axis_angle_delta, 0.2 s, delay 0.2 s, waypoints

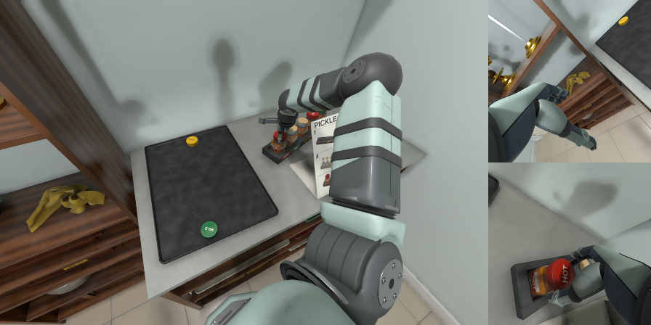R 497 -556 120, 0 0 -100, 59 -81 0, 66, tips 12 0 105, 20 79 105, 5 78 105, -8 34 55. L 379 227 322, 0 0 -100, -100 0 0, 81, tips 13 10 103, 18 -89 104, 3 -89 105, -11 -90 102. Base. Head -39 49. Camera 114 -50 640, 51 -41 -75, -63 -78 0

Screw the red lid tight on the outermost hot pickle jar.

right position: 0.0 0.0 0.0; rotation: 0.13 -0.08 0.99 1.2; gripper: 6.4; thumb: 0.0 0.0 0.0; index: 0.0 -0.2 0.0; middle: 0.0 -0.2 0.0; ring: 0.0 0.0 0.0
left position: 0.1 0.1 -0.1; rotation: -0.68 -0.73 0.08 0.1
base: 0.0 0.0 0.0
head: 0.1 0.0
